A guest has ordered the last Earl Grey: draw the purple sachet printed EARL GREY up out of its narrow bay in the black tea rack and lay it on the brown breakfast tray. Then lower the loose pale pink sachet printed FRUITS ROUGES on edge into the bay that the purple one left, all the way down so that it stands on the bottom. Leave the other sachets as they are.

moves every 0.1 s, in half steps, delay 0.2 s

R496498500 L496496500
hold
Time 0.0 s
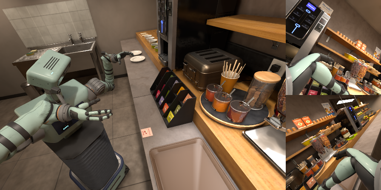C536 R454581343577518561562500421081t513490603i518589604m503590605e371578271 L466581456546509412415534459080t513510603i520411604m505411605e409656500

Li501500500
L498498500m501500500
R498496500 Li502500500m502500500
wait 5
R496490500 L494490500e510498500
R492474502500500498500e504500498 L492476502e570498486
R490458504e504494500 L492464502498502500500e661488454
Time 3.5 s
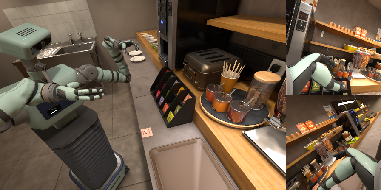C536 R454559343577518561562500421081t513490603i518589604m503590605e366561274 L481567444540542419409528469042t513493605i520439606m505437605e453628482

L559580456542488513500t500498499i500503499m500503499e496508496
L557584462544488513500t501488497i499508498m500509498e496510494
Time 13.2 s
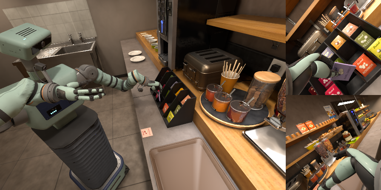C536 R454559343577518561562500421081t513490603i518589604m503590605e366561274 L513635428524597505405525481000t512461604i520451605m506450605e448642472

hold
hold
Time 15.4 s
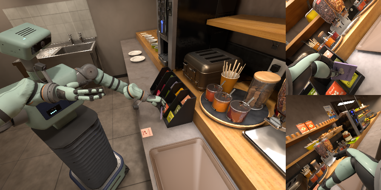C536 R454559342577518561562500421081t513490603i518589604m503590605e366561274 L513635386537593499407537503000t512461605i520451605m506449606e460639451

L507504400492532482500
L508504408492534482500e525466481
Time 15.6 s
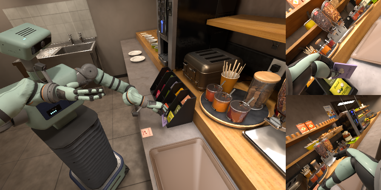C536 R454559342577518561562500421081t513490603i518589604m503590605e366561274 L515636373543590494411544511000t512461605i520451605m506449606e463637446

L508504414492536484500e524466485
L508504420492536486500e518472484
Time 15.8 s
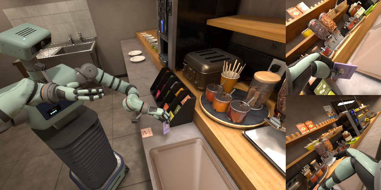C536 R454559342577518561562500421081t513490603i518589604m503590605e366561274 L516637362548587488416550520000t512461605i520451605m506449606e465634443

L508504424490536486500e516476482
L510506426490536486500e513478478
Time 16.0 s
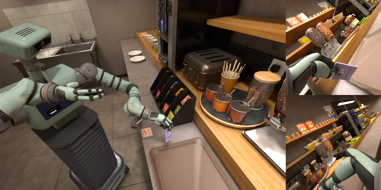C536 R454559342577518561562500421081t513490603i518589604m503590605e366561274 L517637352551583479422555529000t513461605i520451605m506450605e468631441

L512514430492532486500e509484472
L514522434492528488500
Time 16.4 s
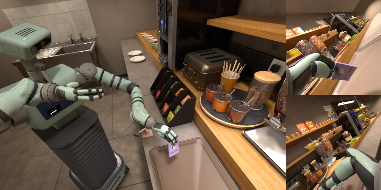C536 R454559342577518561562500421081t513490603i518589604m503590605e366561274 L520640334553576462438565544000t513461605i520450605m506450605e471626435

L512546482
L506544494
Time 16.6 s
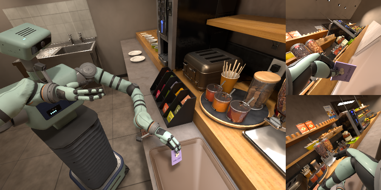C536 R454559342577518561562500421081t513490603i518589604m503590605e366561274 L522644328552574456444568548000t514461605i520450605m506450605e470626431

L496536506498500500500
L486528516
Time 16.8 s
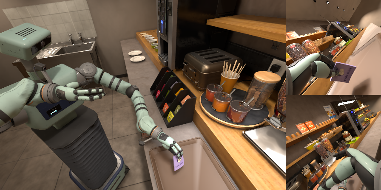C536 R454559342577518561562500421081t513490603i518589604m503590605e366561274 L524649325551573455445568549000t513462605i521449605m506451605e469628428

L480522517
L480520517e494512514
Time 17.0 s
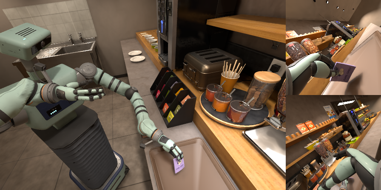C536 R454559342577518561562500421081t513490603i518589604m503590605e366561274 L523654325551573455445568549000t513462605i520449605m506450605e467631428

L482518516
L486512512
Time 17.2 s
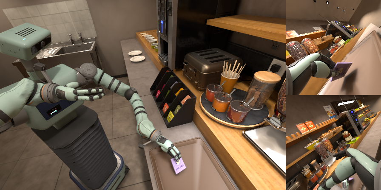C536 R454559342577518561562500421081t513490603i518589604m503590605e366561274 L521656327551573455446568548000t513461605i520450605m506451605e466633430

L492506508
hold
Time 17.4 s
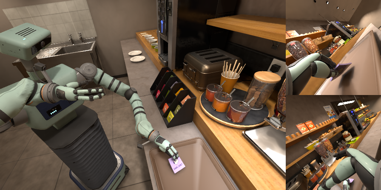C536 R454559342577518561562500421081t513490603i518589604m503590605e366561274 L519659329551573455445568548000t513461604i520450605m506450605e465634432

hold
hold
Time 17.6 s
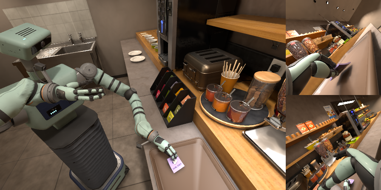C536 R454559342577518561562500421081t513490603i518589604m503590605e366561274 L519660330551573455445568548000t512461604i520450605m506450605e465635433

hold
L496496502
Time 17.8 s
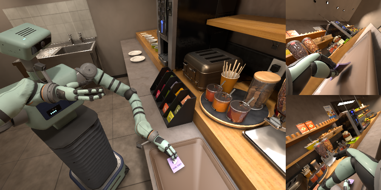C536 R454559342577518561562500421081t513490603i518589604m503590605e366561274 L519660330551573455445568548000t512461604i520451605m506450605e465635433

L496494504t501500500
L494492506t500509501i500497501m500498500
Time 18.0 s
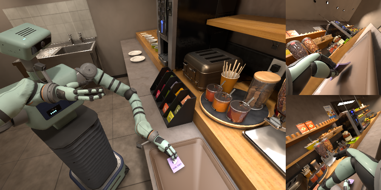C536 R454559342577518561562500421081t513490603i518589604m503590605e366561274 L519660330551573455445568548000t512461604i520451605m506450605e465635433

L492492508t500516500i500493500m500494500
L484486514t500515500i500493500m500493500
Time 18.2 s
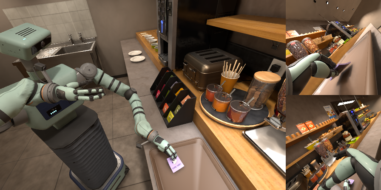C536 R454559342577518561562500421081t513490603i518589604m503590605e366561274 L518660330551573455445568548000t512461604i520451605m506450606e465635433

L477478519t500503499i500503500m500502500
L475468521t500503500i500499500m500499500
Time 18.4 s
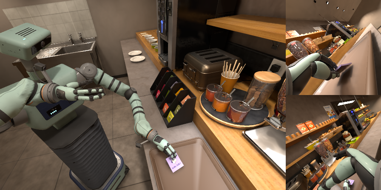C536 R454559342577518561562500421081t513490603i518589604m503590605e366561274 L518659331551573455445568548007t513468605i520448605m506448605e465635434

L479460519t500507500i500494500m500494500
L482456514
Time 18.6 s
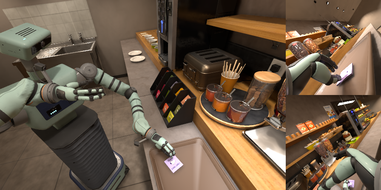C536 R454559342577518561562500422081t513490603i518589604m503590605e366561274 L515657333551573455445568548016t513475605i520446605m506445605e465635437

L486452512t500506500e514480512
L490462508
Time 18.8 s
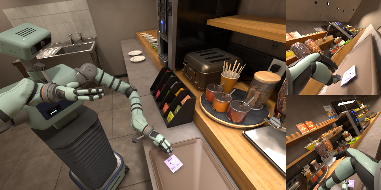C536 R454559342577518561562500422081t513490603i518589604m503590605e366561274 L513653335551573455445568548019t513476605i520445605m506444605e465635440

L494476504
L496486502
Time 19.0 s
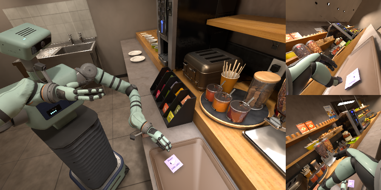C536 R454559342577518561562500422081t513490603i518589604m503590605e366561274 L511648336551573455445568548028t512481605i520440605m506440605e467633441

hold
hold
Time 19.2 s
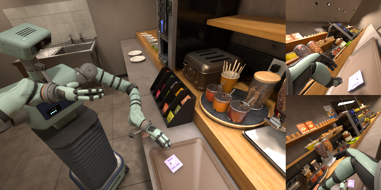C536 R454559342577518561562500421081t513490603i518589604m503590605e366561274 L511646336551573455445568548029t512482605i520440605m506440605e467632442

L490496510500492500500t500502500i500498500m500498500
L477494521500484500500t500508500i500492500m500493500
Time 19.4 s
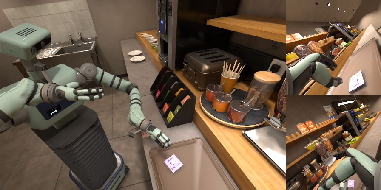C536 R454559342577518561562500421081t513490603i518589604m503590605e366561274 L511645336551573455445568548029t512482605i520440605m506439605e467631442

L461494531500476500500t500511500i500489500m500489500
L453494541500468500500
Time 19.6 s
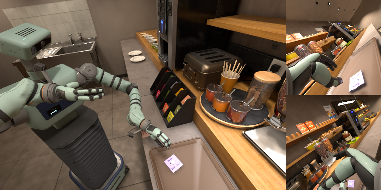C536 R454559342577518561562500421081t513490603i518589604m503590605e366561274 L510645337552573456444568547030t512482605i520439605m506439605e467632442

L449494545500462500500e452554485
L447494545500462500500
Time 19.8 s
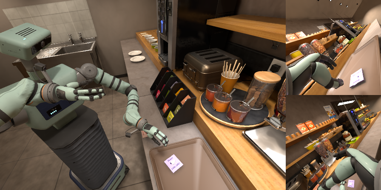C536 R454559342577518561562500422081t513490603i518589604m503590605e366561274 L506645341556573461440568542042t512488605i520433606m506433606e464637443

L449494545502462500500
L449494547502460500500
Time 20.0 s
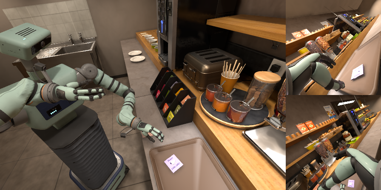C536 R454559342577518561562500422081t513490603i518589604m503590605e366561274 L501644346560573468435568533051t512492605i520429605m506429605e458643442

L449494547500460500500
L449496547500462500500e435538468
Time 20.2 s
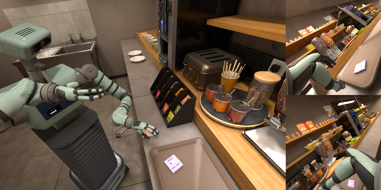C536 R454559342577518561562500422081t513490603i518589604m503590605e366561274 L496644351564574477430568524052t512493605i520428605m506428605e452649439

L449496547502462500500e437532468
L451500545502462500500e433528468
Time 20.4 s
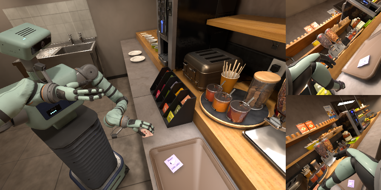C536 R454559342577518561562500422081t513490603i518589604m503590605e366561274 L490644357566574486427567514052t512493605i520428605m506428605e444655436

L457514545502462500500e433526476
L463530541502466500500e440520488
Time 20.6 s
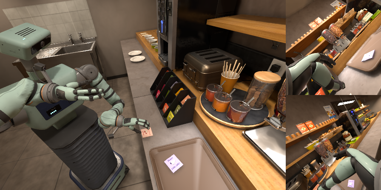C536 R454559342577518561562500422081t513490603i518589604m503590605e366561274 L485643362567574496426567504052t512493605i520428605m506428605e437658433

L481548528502478500500
L502556512
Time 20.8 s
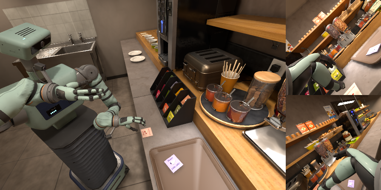C536 R454559342577518561562500421081t513490603i518589604m503590605e366561274 L480645367567574505426567493052t512493605i520428605m506428605e429661431

L508546506500498500500
L506528504
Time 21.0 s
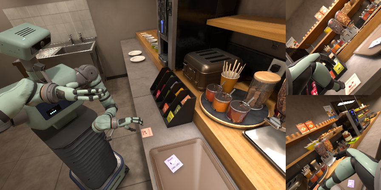C536 R454559342577518561562500421081t513490603i518589604m503590605e366561274 L478650371566574512427567487052t512493605i520428605m506428605e424663431

L502510502
hold
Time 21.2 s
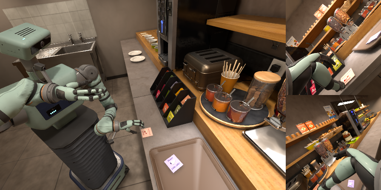C536 R454559342577518561562500421081t513490603i518589604m503590605e366561274 L479656371566574513427567487052t512493605i520428605m506428605e423663433

hold
L502510502t500499500i500501500m500501500
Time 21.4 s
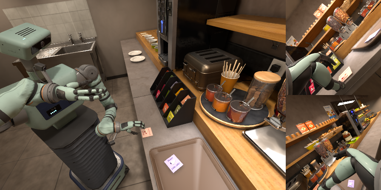C536 R454559342577518561562500421081t513490603i518589604m503590605e366561274 L479658371566574512427567487052t512493605i520428605m506428605e423663434

L506522502
L510532504
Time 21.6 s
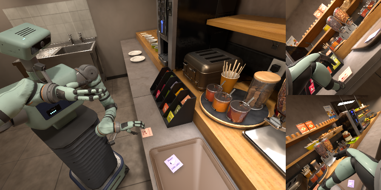C536 R454559342577518561562500421081t513490603i518589604m503590605e366561274 L479658371566574512427567487052t512493605i520428605m506428605e423663434

L514538504e510498512
L510534502e510498508
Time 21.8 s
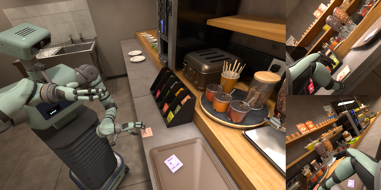C536 R454559342577518561562500421081t513490603i518589604m503590605e366561274 L480660371566574512427567487051t512492605i520429605m506429605e423663435

L504526502
L498520502
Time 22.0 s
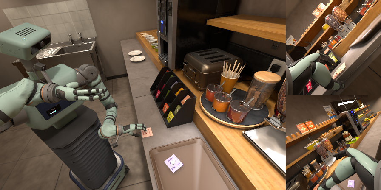C536 R454559342577518561562500421081t513490603i518589604m503590605e366561274 L482665372566574513427567487050t512492605i520429605m506429605e424663436

L494516500
L486508498
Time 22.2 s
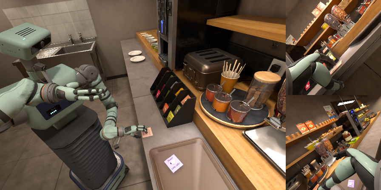C536 R454559342577518561562500421081t513490603i518589604m503590605e366561274 L482668372566574513427567486050t512492605i520429605m506429605e424663437

L480504497
L478502497i500505500m499505500
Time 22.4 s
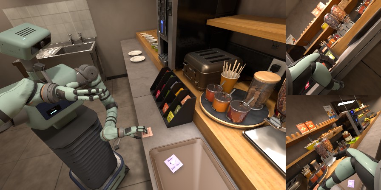C536 R454559342577518561562500421081t513490603i518589604m503590605e366561274 L482670372566574513427568486052t512492605i520427605m506427605e424663437

L476500495i499506500m499507499
L476500495i499507500m499508499
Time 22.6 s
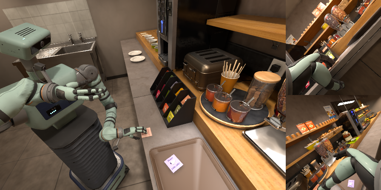C536 R454559342577518561562500421081t513490603i518589604m503590605e366561274 L480670372566574512428568486054t512492605i520425605m506424606e422664437

L480502497i499508500m500509499
L488502500i500508500m500509499
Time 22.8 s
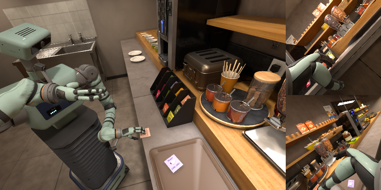C536 R454559342577518561562500421081t513490603i518589604m503590605e366561274 L478670371566574512428568486054t512492605i520425605m505425606e421664436

Li500509500m500510499
Li500510500m500510499
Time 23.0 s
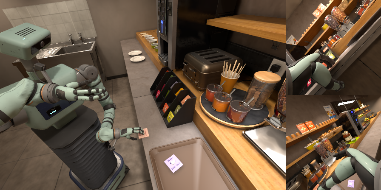C536 R454559342577518561562500421081t513490603i518589604m503590605e366561274 L476670371566574512428568486054t512492605i520425605m505425605e419664436

Lm500511499
L496500500t500502500i499509500m500509499
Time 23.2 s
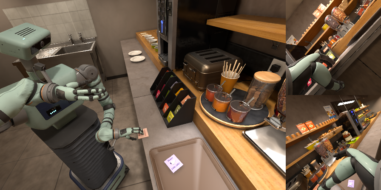C536 R454559342577518561562500421081t513490603i518589604m503590605e366561274 L475670371567574512428568487053t512492605i520426605m505426605e419664436

L496496500500500498500
L496490500500500492500t500498500i499504500m500504500
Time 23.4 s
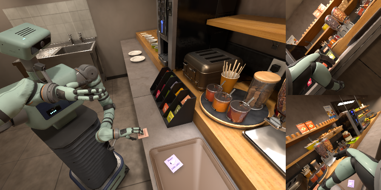C536 R454559342577518561562500421081t513490603i518589604m503590605e366561274 L475670371567574513428568486053t512492605i520426605m505426605e419664436

L498486500502502484500t500491500i500499500m500499500
L500484502505500476500t500489500m500495501
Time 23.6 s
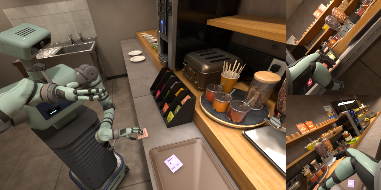C536 R454559342577518561562500421081t513490603i518589604m503590605e366561274 L475670371567573513428569487051t512493605i520429605m506429605e419664436

L502486502505500472500t500493500i500501500m500499500e520494503
L504488502505500472500t500501500i500504500m500504500e522494503
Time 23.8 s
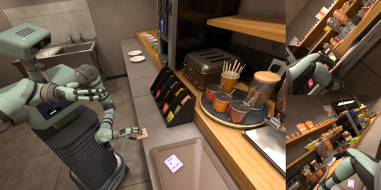C536 R454559342577518561562500421081t513490603i518589604m503590605e366561274 L475669370572569513432573488047t512490605i520431605m505431605e420664436

L504490502505500474500t500499500i500502500m500502500
L502492500505500478500t500496500i500505500m500506500
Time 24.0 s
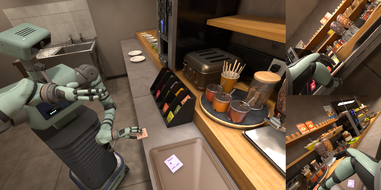C536 R454559342577518561562500421081t513490603i518589604m503590605e366561274 L476667371578560514441580489043t512484605i520429605m506428605e422664437

L502494502502500488500t500496500i500505500m500510500
Lt500497500i500505500m500505500
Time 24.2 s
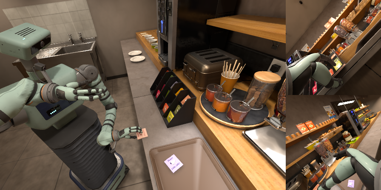C536 R454559342577518561562500421081t513490603i518589604m503590605e366561274 L476666371584552515449586491041t512485605i520432605m505431605e423663437

L498498502i500505500m500505500
Lt500496500i500505500m500505500
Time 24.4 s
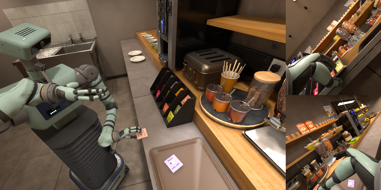C536 R454559342577518561562500421081t513490603i518589604m503590605e366561274 L477665371587547516454588492034t512482605i520435605m505435605e424663437

Lt500495500i500505500
Lt500495500i500505500m500505500
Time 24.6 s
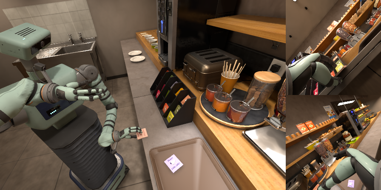C536 R454559342577518561562500421081t513490603i518589604m503590605e366561274 L477665371587547516454588492030t513481605i520437605m505438605e424663437

Lt500495500i500505500m500505500
Lt500495500i500505500m500505500
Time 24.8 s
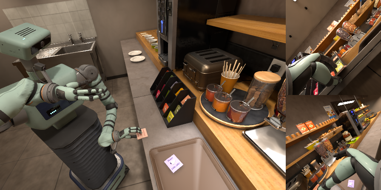C536 R454559342577518561562500421081t513490603i518589604m503590605e366561274 L477665371587547516454588492024t513478605i520441605m505442605e424663437

Lt500495500i500505500m500505500
Lt500494500i500505500m500505500
